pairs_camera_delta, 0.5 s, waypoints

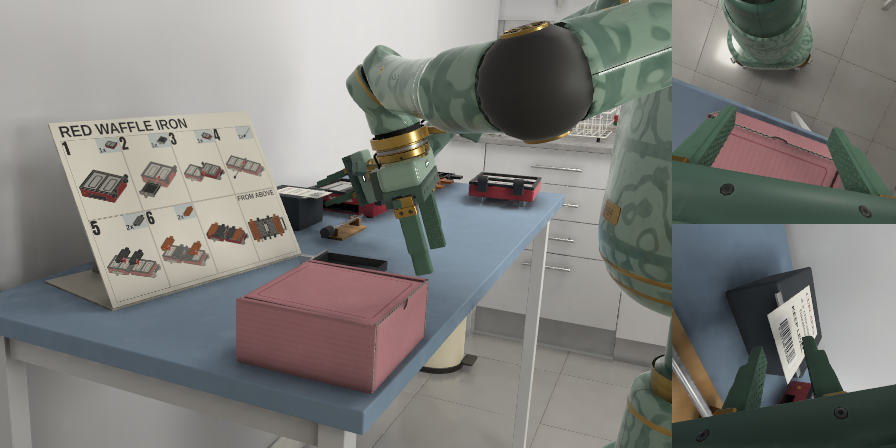R -19 -70 1585, -83 30 48, -36 -93 -3, 36. L 115 33 885, 28 94 20, -29 28 -92, 90. Base. Camera 391, 3 -97 -24

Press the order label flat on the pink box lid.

R: position x=-8 y=-4 z=+2 grip=-36 | L: position x=-15 y=-1 z=+6 rotation rx=+0.9 ry=-19.5 rz=-9.9 | base forward=+0 left=+0 turn_left=+0.0
